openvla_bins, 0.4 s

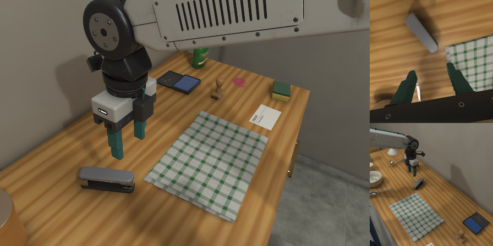R -107 37 503, -10 78 62, 48 -51 71, 56. Camera 516, 10 -77 -62

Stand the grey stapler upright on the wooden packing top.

95 154 166 135 73 85 130
